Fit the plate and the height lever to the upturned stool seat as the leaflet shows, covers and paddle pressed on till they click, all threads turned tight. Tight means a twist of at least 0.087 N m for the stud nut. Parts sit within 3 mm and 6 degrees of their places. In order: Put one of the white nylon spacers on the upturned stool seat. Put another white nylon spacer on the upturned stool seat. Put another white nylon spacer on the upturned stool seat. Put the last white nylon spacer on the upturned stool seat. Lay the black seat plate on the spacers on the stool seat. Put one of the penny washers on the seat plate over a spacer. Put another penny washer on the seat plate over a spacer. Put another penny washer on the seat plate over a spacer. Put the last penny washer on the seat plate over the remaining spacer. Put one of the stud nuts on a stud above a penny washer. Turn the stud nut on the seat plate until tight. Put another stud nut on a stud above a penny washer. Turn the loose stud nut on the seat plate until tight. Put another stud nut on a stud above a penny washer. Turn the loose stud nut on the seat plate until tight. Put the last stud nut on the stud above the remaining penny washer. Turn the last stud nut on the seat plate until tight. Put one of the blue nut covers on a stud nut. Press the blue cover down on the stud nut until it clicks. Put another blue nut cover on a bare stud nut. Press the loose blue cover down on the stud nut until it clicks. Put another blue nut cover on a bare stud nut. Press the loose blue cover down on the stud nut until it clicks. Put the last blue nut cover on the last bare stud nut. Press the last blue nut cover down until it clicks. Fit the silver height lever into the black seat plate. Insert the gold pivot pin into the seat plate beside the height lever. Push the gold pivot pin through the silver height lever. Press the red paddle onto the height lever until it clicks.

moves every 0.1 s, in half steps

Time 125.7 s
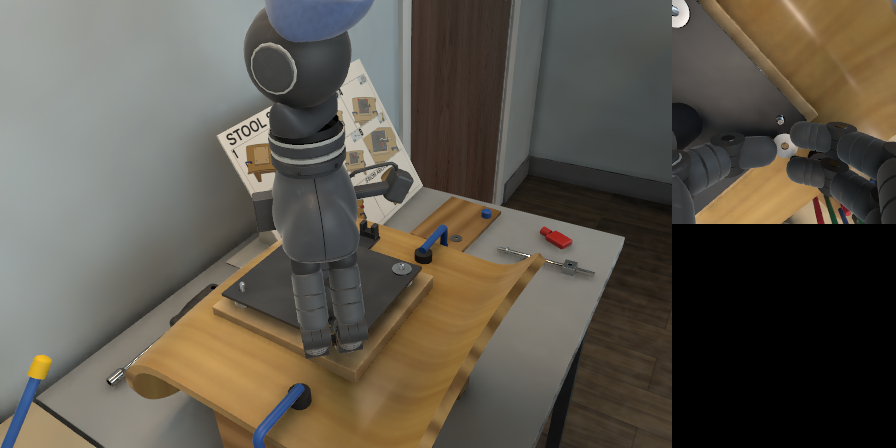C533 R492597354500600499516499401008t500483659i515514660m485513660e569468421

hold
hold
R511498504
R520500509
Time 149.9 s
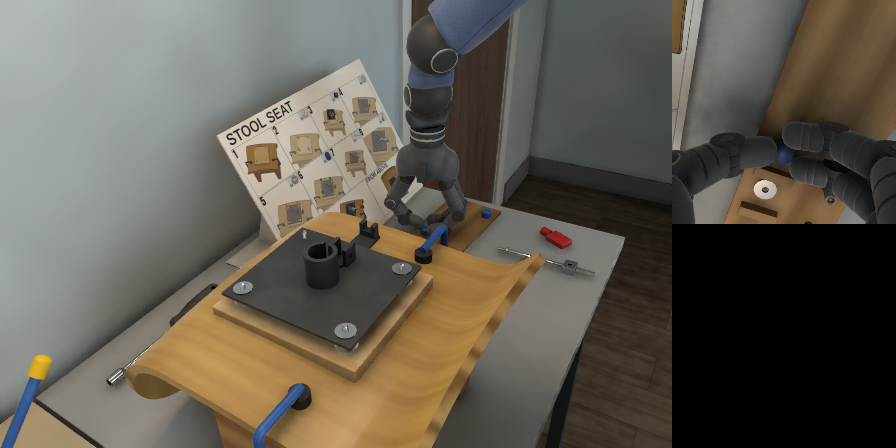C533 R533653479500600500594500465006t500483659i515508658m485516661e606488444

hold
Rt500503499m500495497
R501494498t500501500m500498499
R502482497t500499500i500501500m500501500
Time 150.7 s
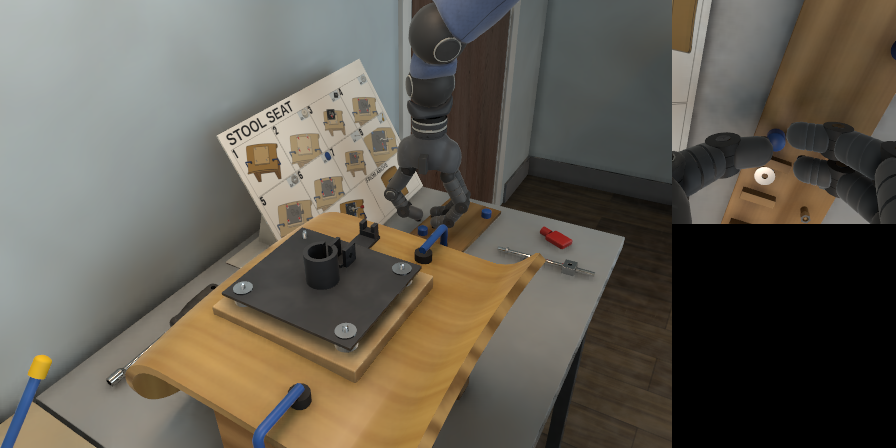C533 R534649478500600500594500465013t500480659i515511658m485519661e608485442

R504492493t500483506i500527511m500522510
R506492494t500480515i500523517m500524517
R507490492499500497500t500475516i500526515m500520513
R507488492t500473510i500526508m500520506
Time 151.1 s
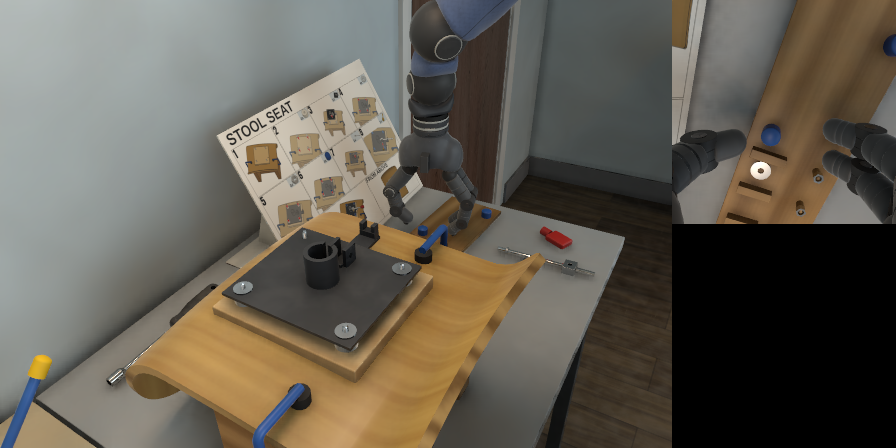C533 R535648477501600500594499465064t500457670i515542673m485546674e608484442

R504490493t500473504i500525503m500527502
R504490493t500471501i500528501m500531502
R506490494t500476500i500523501m500529500
R506490494498500499500t500486500
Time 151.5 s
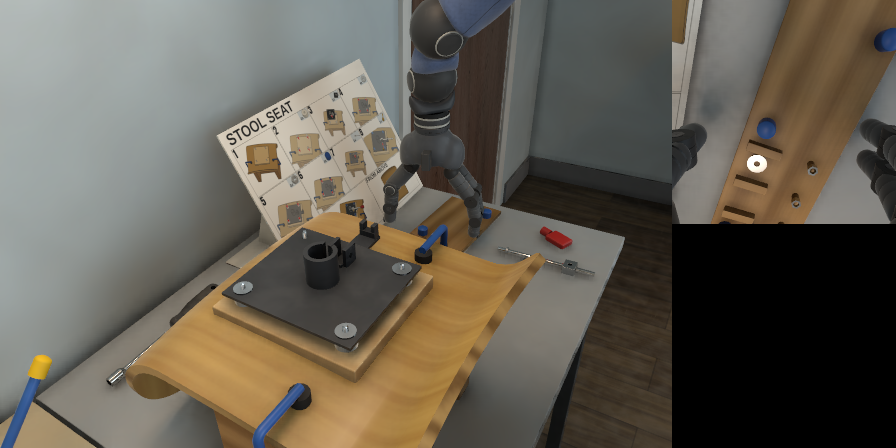C533 R535646476502600499594498465144t500416677i515580679m485584679e609482441

R504490493t500494500i500510499
R504490493501500498500t500496499m500501500
R507490492501500498500t500497499
R508492491
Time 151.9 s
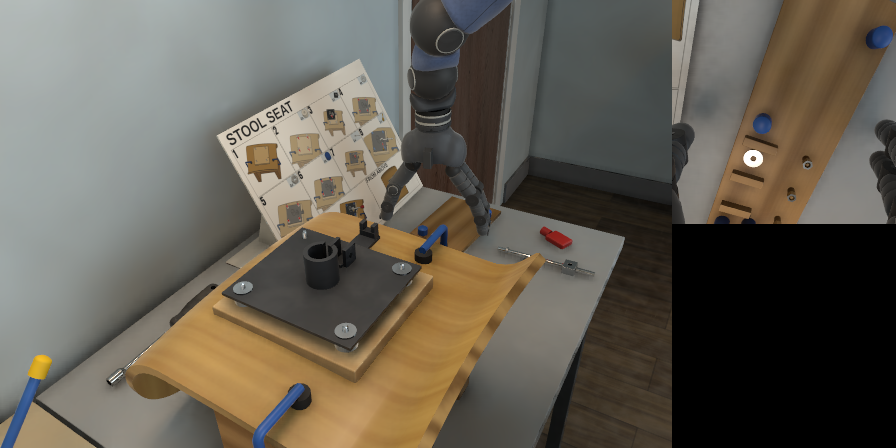C533 R536644475503600499594497465152t500408677i515590678m485591678e609481440

R509492489498500499500
R509492489499500497500
R506492490499500497500
R506492490
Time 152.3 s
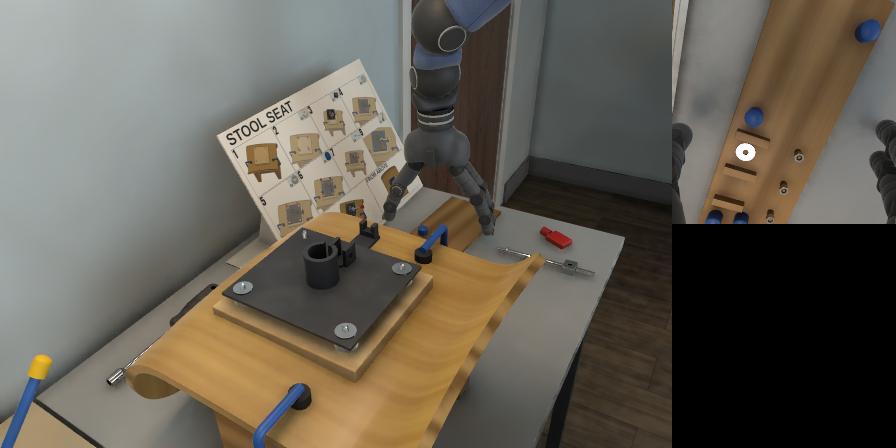C533 R538643472504600498594495465152t500408676i515590678m485591678e609480440

R509490489
R509490489499500497500
R509490489
R507492488
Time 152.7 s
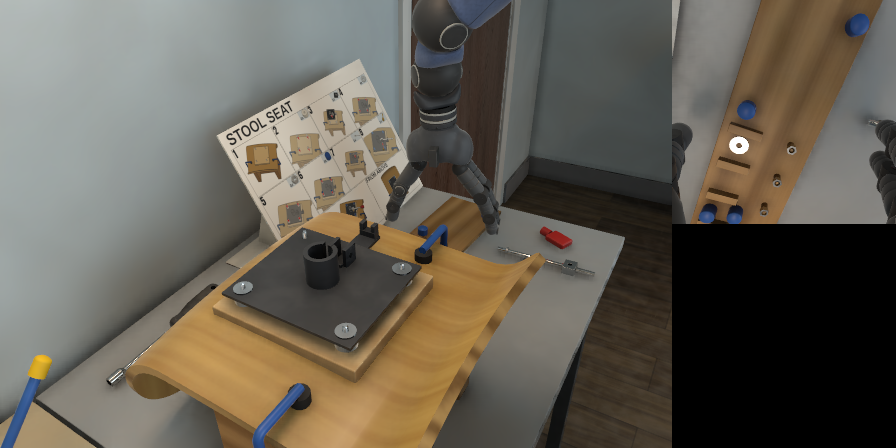C533 R539642470506600498593494465152t500408676i515590678m485591678e610478439

R509492489498500499500
R509492489e500510504
R508492491499500497500
R508492491
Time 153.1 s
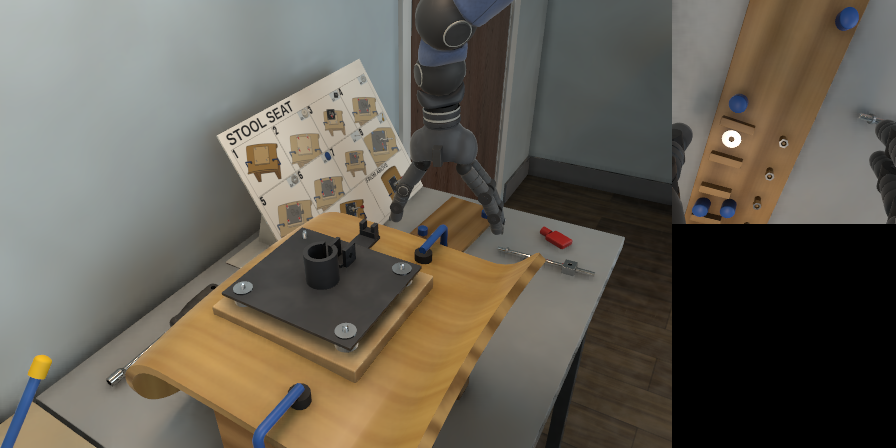C533 R540641469506600497593493465152t500408676i515590678m485591678e611478438

R509492489
R507492488498500499500
R506494490
R507494492499500497500
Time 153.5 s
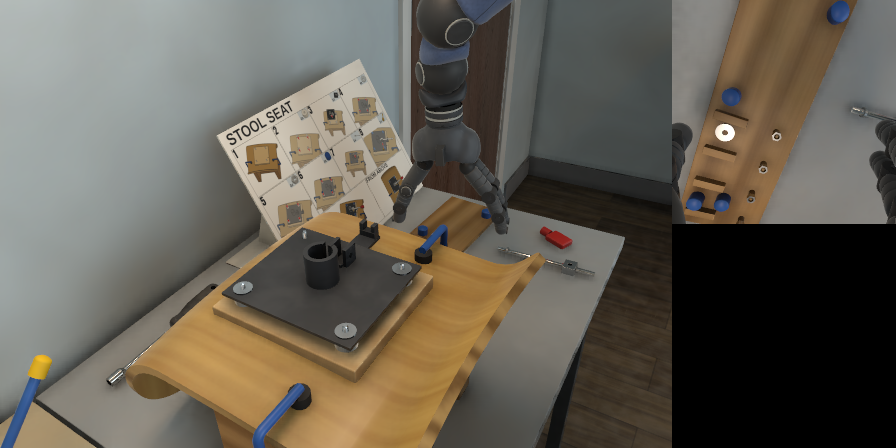C533 R542640466508600497593492465152t500408676i515590678m485591678e612476438

R507494492
R507492492
R507492492
R508492491
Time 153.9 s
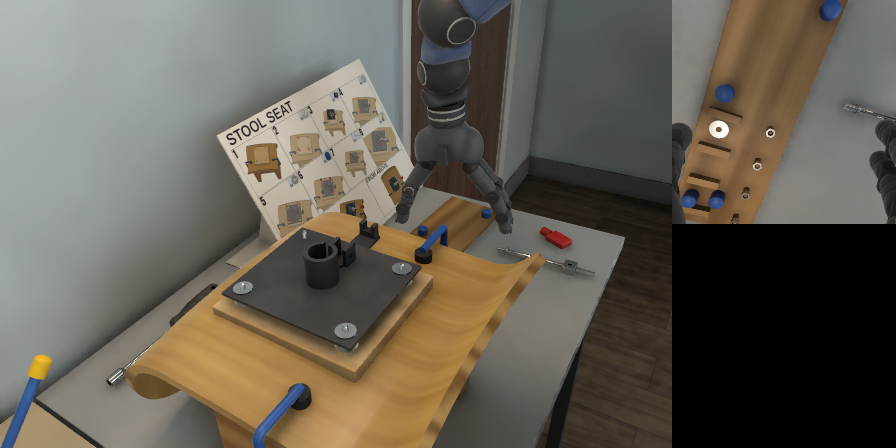C533 R543639465509600497593491465152t500408676i515590678m485591678e612475437

R506494490499500497500
R506494490
R505494491
R507494492
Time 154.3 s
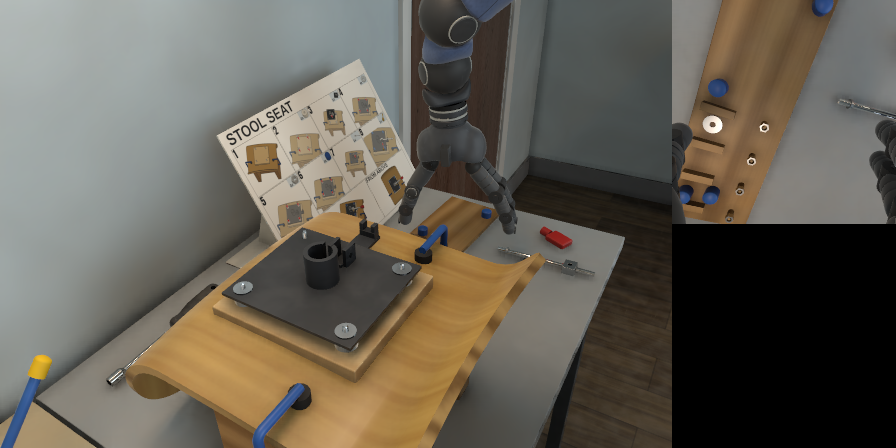C533 R544638463510599496593490465152t500408676i515590678m485591678e612474436

R507494492
R507496492498500499500
R504496493
R503500495
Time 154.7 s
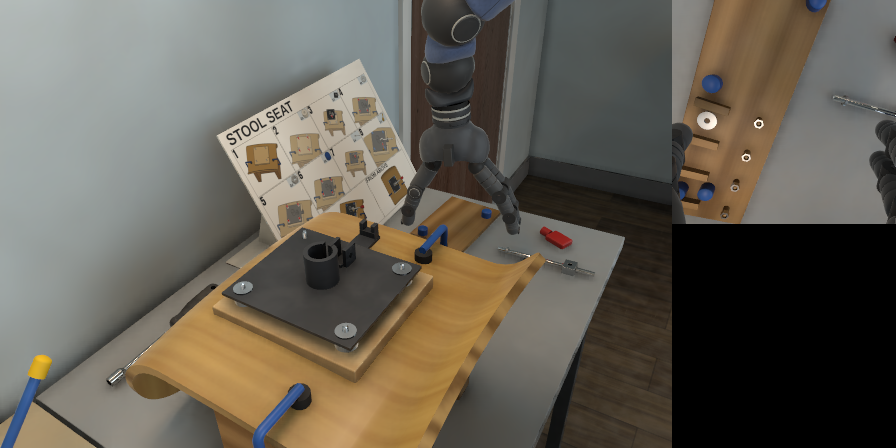C533 R545638462510599496593489465152t500408676i515590678m485591678e612474436

R505500496501500498500
R505500496
R503500495
R503500495
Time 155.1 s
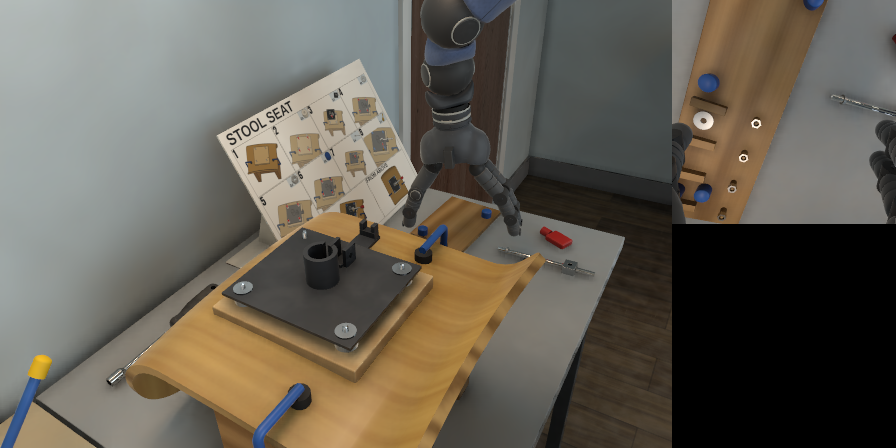C533 R545639461511599496593488465152t500408676i515590678m485591678e612474436

R505500496
R505500496
R503500495
R503500495
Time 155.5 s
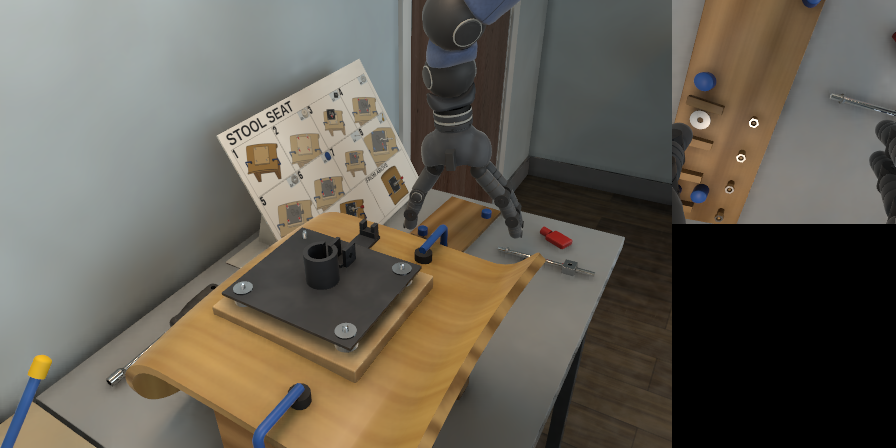C533 R546639461511599496593488465152t500408676i515590678m485591678e612474436

R505500496
R505500496
R505500496
hold
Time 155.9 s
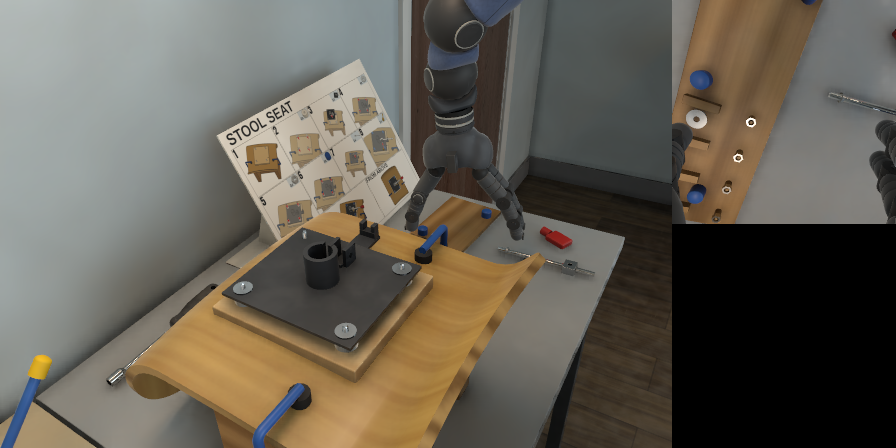C533 R547640460511599496593488465152t500408676i515590678m485591678e612474436

hold
hold
R501516498
R501534498
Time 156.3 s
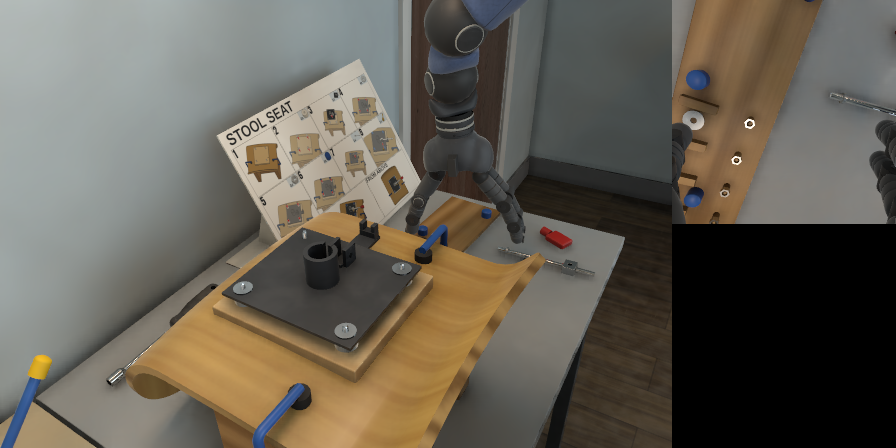C533 R547643460511599496593488465152t500408676i515590678m485591678e612475437

R501538498498500499500
R501526498
R502516497
R502506497
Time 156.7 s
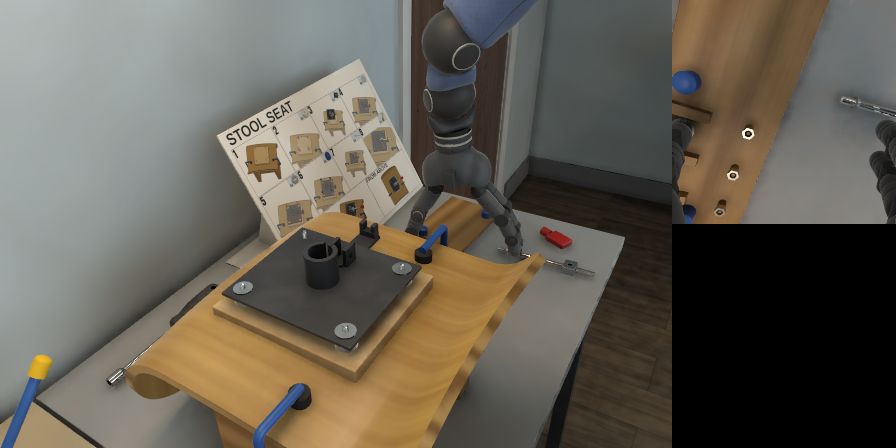C533 R547648460511599495593488465152t500407676i515590678m485591678e609479439

R506504494t500501501
R511502493
R515502490t500503501
R517500487t500504502
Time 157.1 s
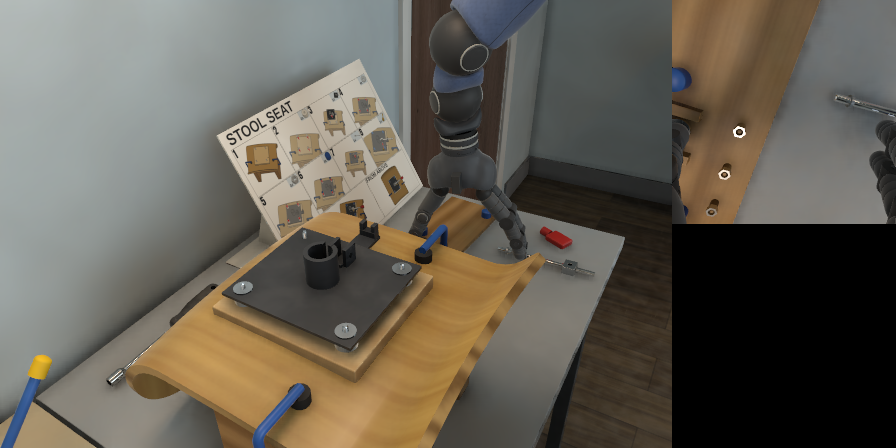C533 R548649458510599496593489465152t500405675i515590678m485591678e611479439

R519500483t500505502
R521500480t500505502
R524500479t500505502
R525500480t500505502
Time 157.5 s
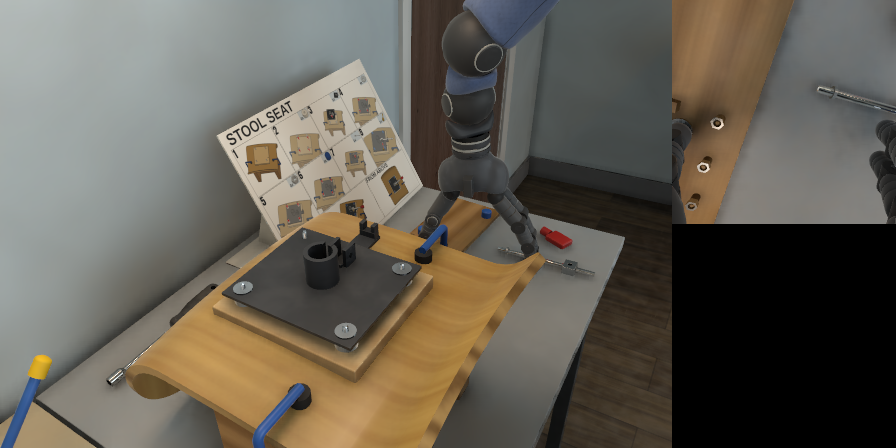C533 R552648455510599496593489465152t500407676i515590678m485591678e613477438

R524500482
R523500481t500505502
R522500482
R519500483t500505502
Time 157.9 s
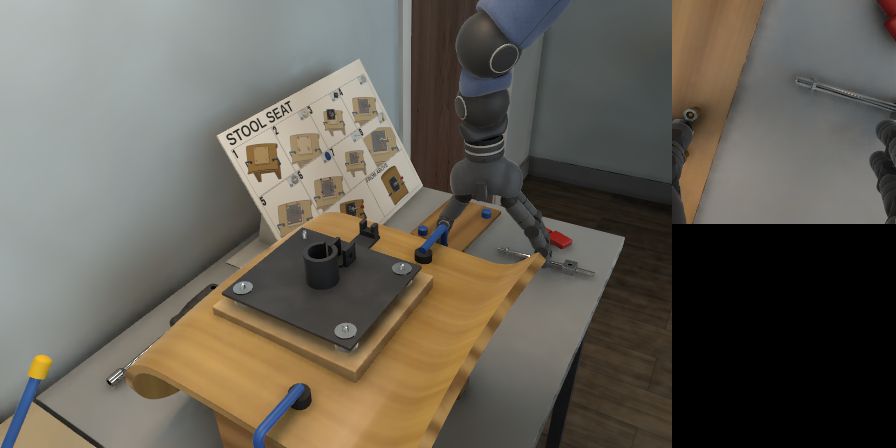C533 R557648452510599496593489465152t500408676i515590678m485591678e616475437

R514502487
R513502489
hold
R505500496
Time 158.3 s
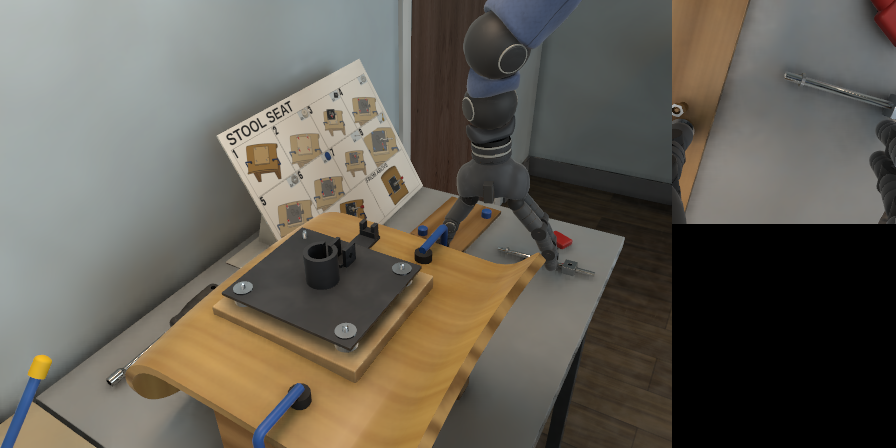C533 R558648450510599496593490465152t500408676i515590678m485591678e617475437

R502494497
R501488498t500504502
R501480498e496502502
R501472498t500499500
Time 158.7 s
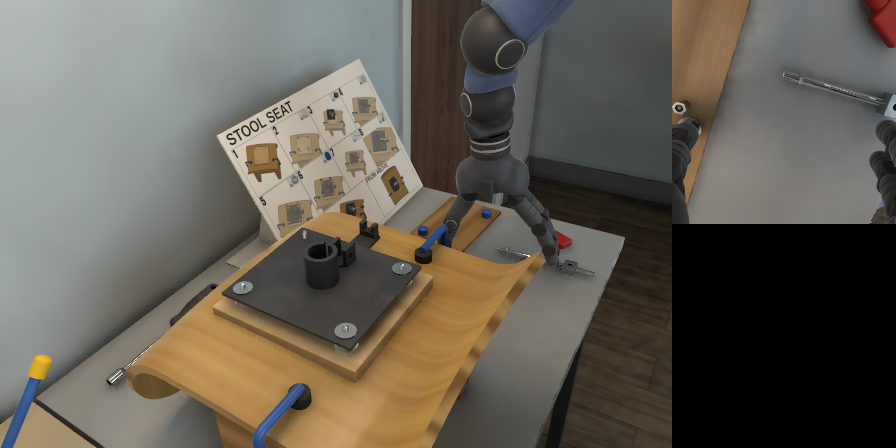C533 R558646450511599495593488465152t500412678i515590678m485591678e618474436

R501462498t500497498
R503460499t500497498
R501474498
R501490498
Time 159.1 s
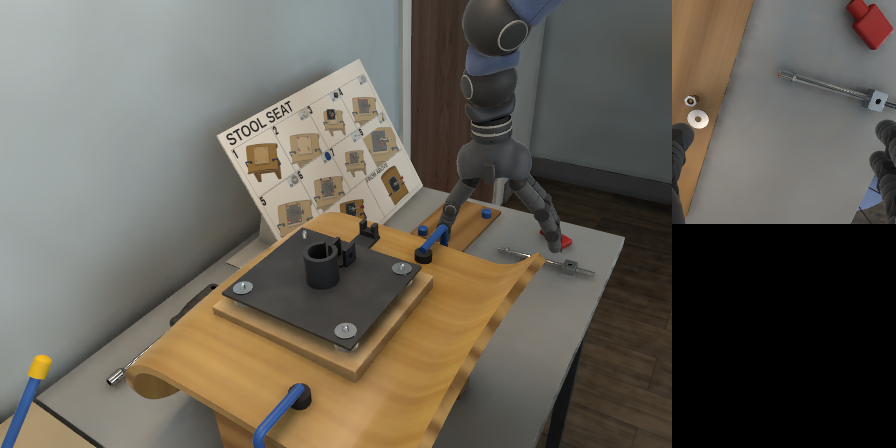C533 R559640450511599495593488465152t500409676i515590678m485591678e620470433

Rt500499500
hold
hold
hold
R487500502t500509500i500491500m500491500
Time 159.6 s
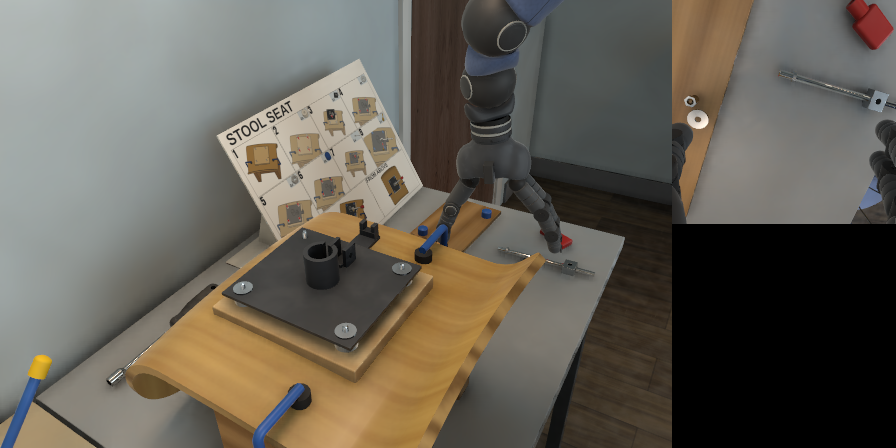C533 R559640450512599495593487465152t500408676i515590678m485591678e620470433

R474502508t500512500i500487500m500487500
R477502508502502501500t500511500i500488500m500488500
R489500503t500509500i500489500m500489500
R496498500502502501500t500507500i500488500m500488500
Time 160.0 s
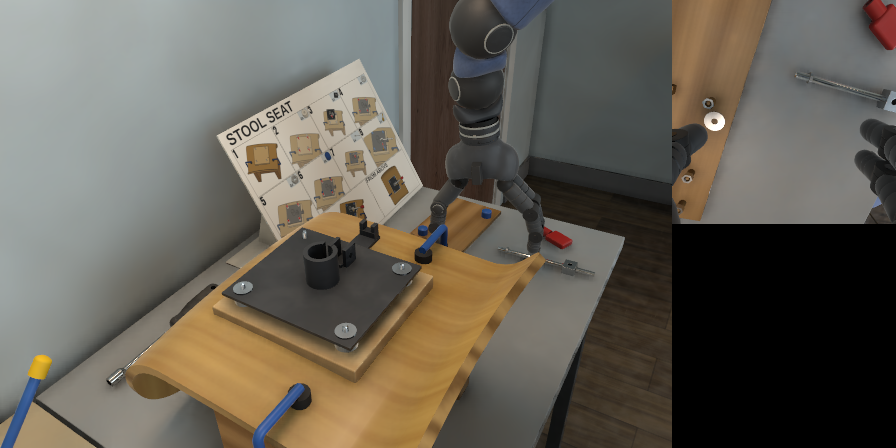C533 R554641452511599495593488464131t500422677i515575678m485575678e617471435

R496498500502504501500t500506500i500489500m500489500
R495500501t500506500i500489500m500489500
R495500501501504503500t500507500i500488500m500488500
R496500500t500508500i500488500m500488500
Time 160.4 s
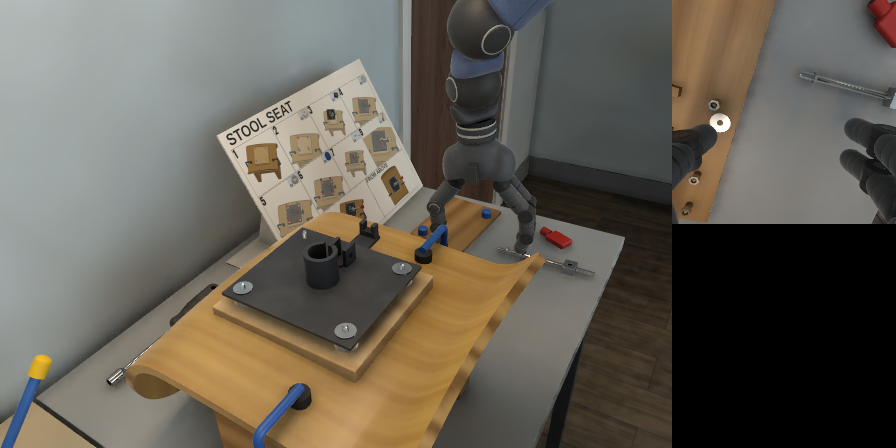C533 R553641452510599496592489462108t500430677i515560678m485561678e617472435

R497498501t500509500i500488500m500488500
R495498501502504501500t500509500i500488497m500488498
R495498501t500509499i500488491m500488492
R496500500501504503500t500509499i500487485m500488486
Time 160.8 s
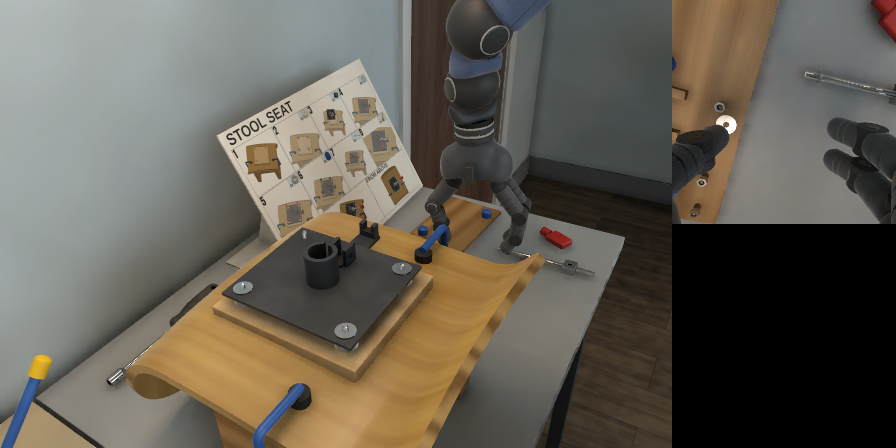C533 R552641453509599496591490460081t500441677i515544674m485545675e617473436

R496500500t500509500i500488486m500488485
R496498500501502503500t500511496i500489491m500489490
R495498501502504501500t500512490i500490496m500489495
R495498501502504501500t500512486i500491499m500491499
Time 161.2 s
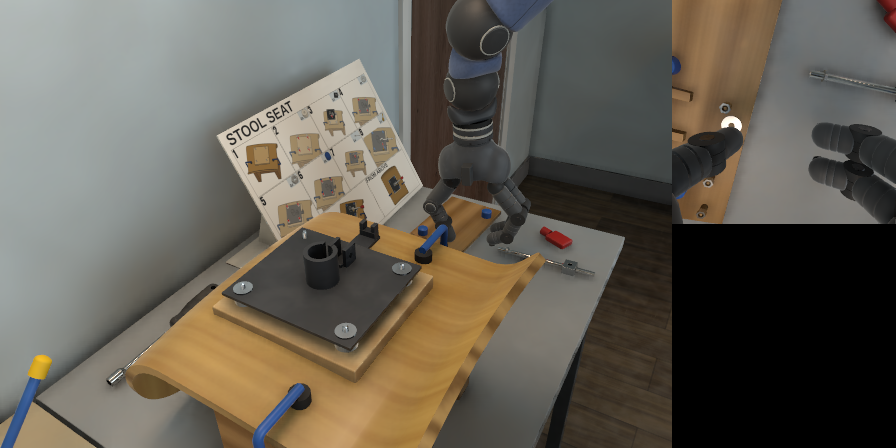C533 R550642453508600496590491457052t500455672i515529661m485530660e617474436

R493498500t500512487
R495498501501502503500t500510492i500495500m500495500
R496500500501504503500t500508496i500496500m500495500
R496500500t500506499
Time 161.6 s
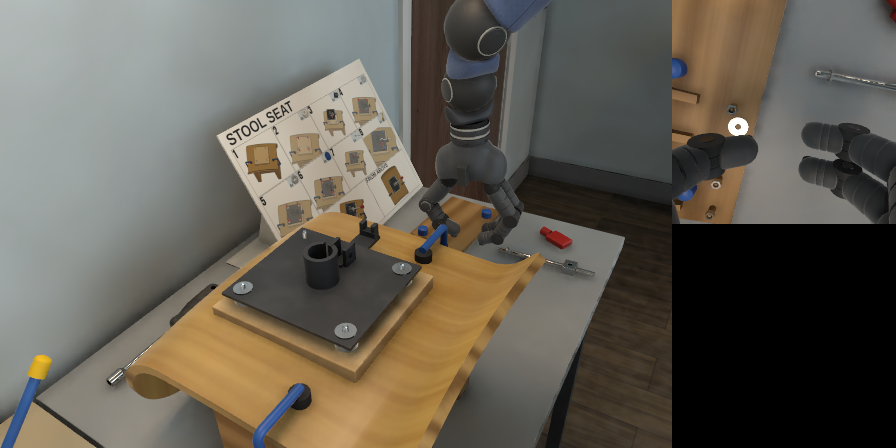C533 R549642454507600497589493455031t500469659i515522660m485522660e618474437

R495498501502504501500t500505500i500498500
R495498501502504501500t500507500
R495498501501504503500
R495500501501504503500t500500499i500499500
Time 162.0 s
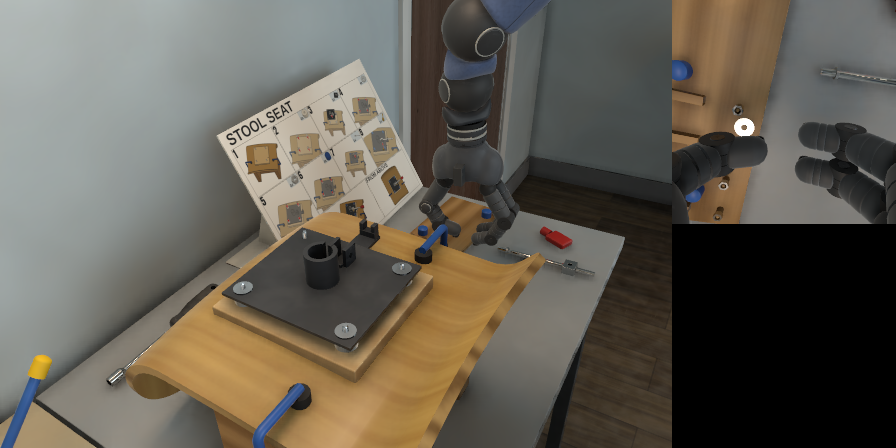C533 R547643454505600497588494453021t500476659i515520660m485520660e618475437

R496500500502504501500t500501499i500498499m500498499
R496498500502504501500t500500499i500499500m500499500
R493498500t500503499i500498499m500498499
R495498501501504503500t500502501i500501500m500501500
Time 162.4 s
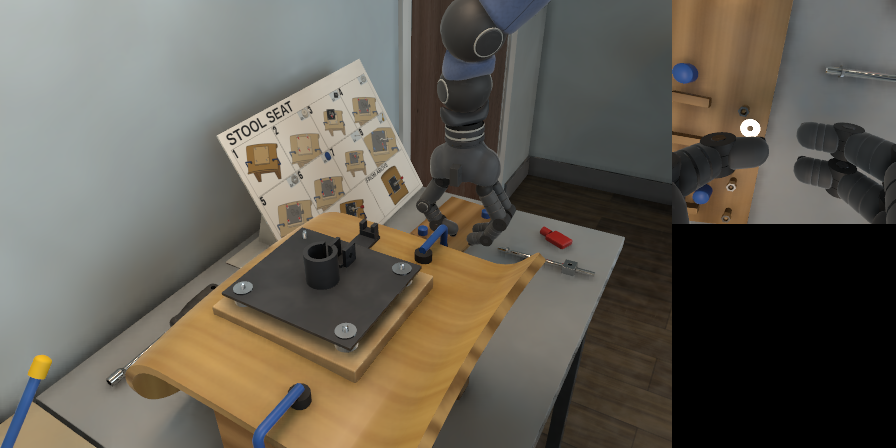C533 R546643455505600498587495451020t500477658i515519660m485519660e617476438

R495500501
R495500501501504503500
R495498501502504501500
R496498500502504501500
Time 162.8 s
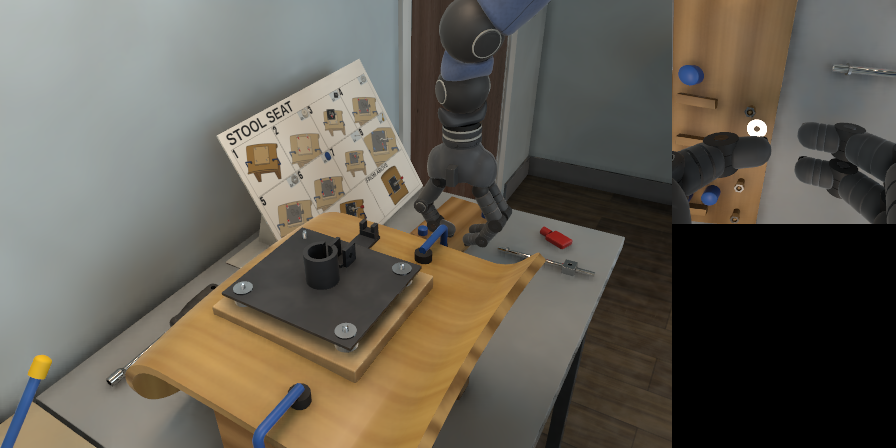C533 R545643455503600498585496448019t500478659i515520660m485520660e618477438

R494498499502504501500
R495500501501504503500
R495498501501504503500
R496498500
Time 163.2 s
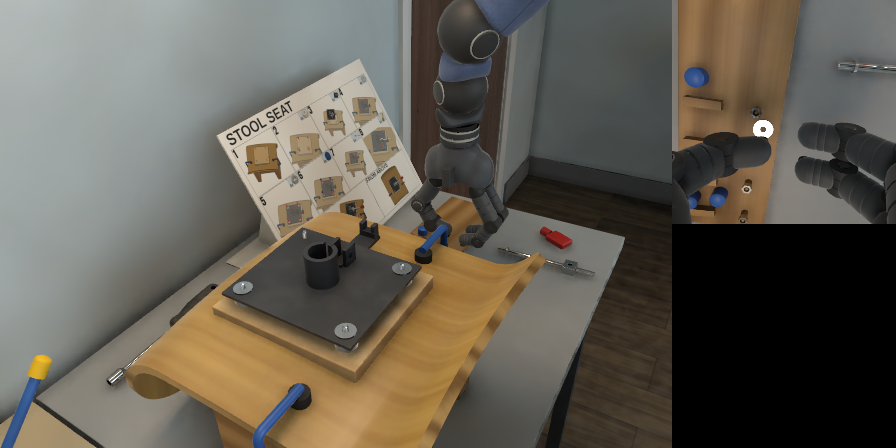C533 R543644456502600499584498445019t500478659i515520660m485520660e618477439

R496498500502502501500
R496498500502502501500
R496498500
R497498501500502500500
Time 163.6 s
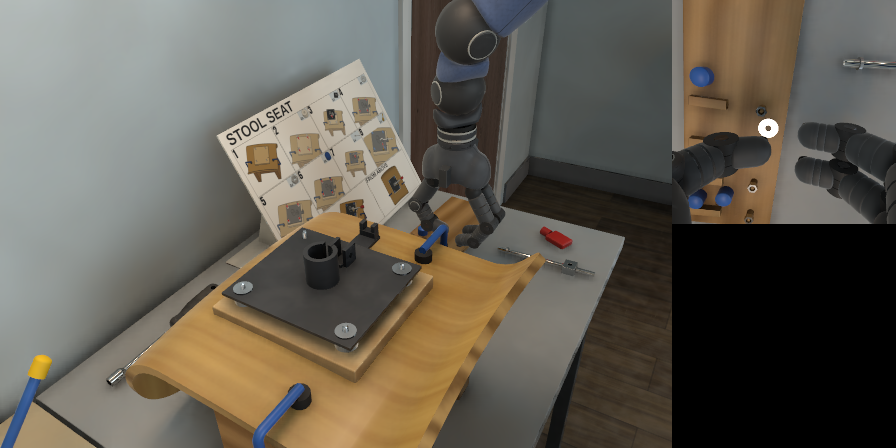C533 R542644456501600500583499444019t500478659i515520660m485520660e617478439

R497498501
R498498499
R498498499502500501500
R497498501
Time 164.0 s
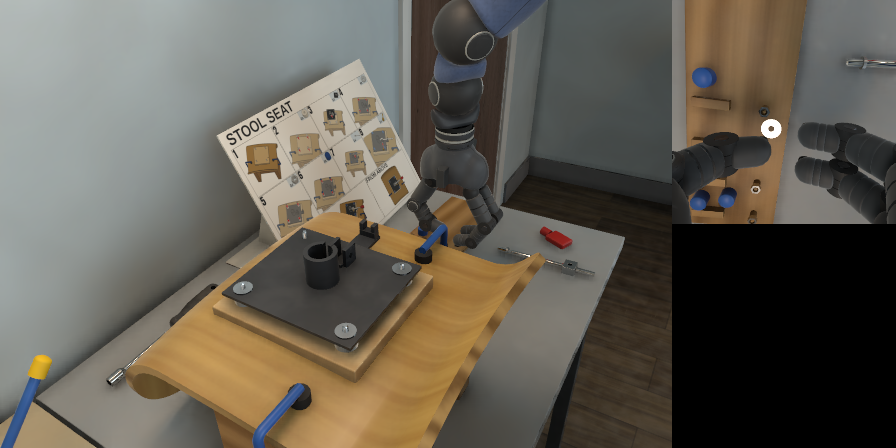C533 R541644456502600500583498444019t500478659i515520660m485520660e617478439

R497498501
R498498499499502502500
R498498499
R497498501
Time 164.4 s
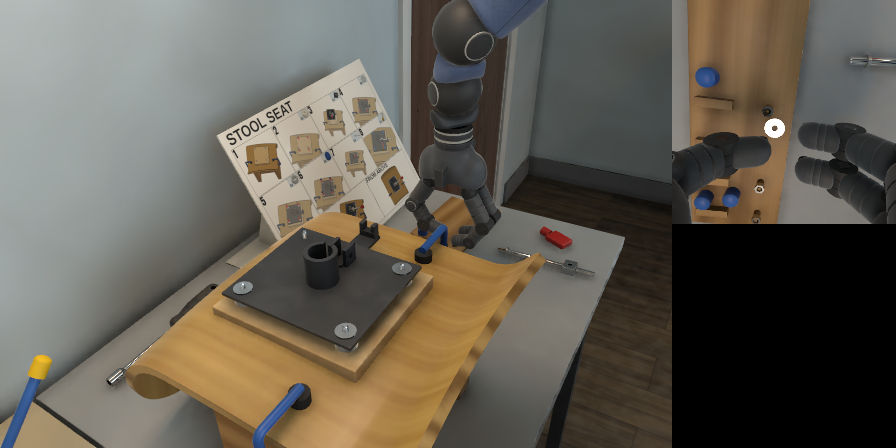C533 R540644457501600500582499443019t500478659i515520660m485520660e617479439

R497498501
R497498501502502501500
R497498498
R497498498
